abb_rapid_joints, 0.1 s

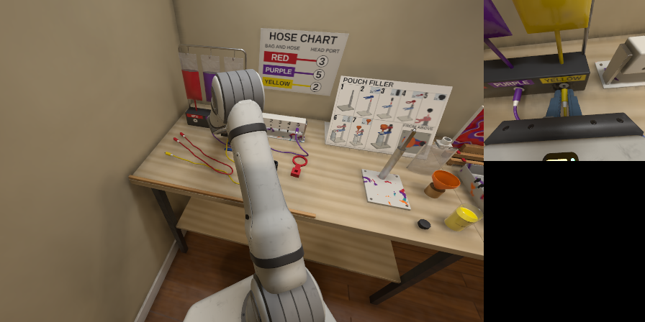R joints 7 46 91 -98 23 -60, 783 -181 47, 61 -47 -64, -62 -79 -1, 13. Torso joints 414. Base. Camera -1 117 649, 65 -29 -70, -41 -91 0
MoveAbsJ [7.4,45.8,91.5,-98.1,23.2,-60.1], vmax, fine, tool0;
g_MoveTo 12.6;
Set_torso [413.9];
Set_base [0.0,0.0,0.0];

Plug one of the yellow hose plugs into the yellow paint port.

MoveAbsJ [7.8,46.7,89.8,-96.6,22.9,-62.1], vmax, fine, tool0;
g_MoveTo 0.0;
Set_base [0.3,0.0,0.0];
